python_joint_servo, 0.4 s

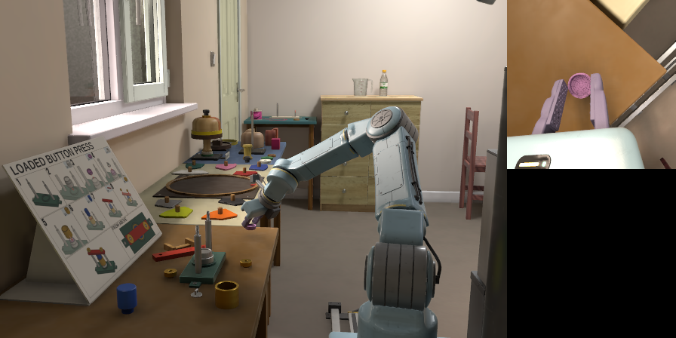R joints 99 53 60 100 -88 30 -149, 394 -544 46, 49 -39 -78, -62 -79 1, 32. Torso joints 461. Camera 216 930 491, 12 -97 -19, -99 -12 -1
arm.servo_j([1.736, 0.934, 1.043, 1.737, -1.540, 0.517, -2.593])
arm.gripper.move(0.032)
torso.move(0.461)

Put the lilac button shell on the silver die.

arm.servo_j([1.843, 0.822, 1.147, 1.991, -1.540, 0.437, -2.569])
arm.gripper.move(0.026)
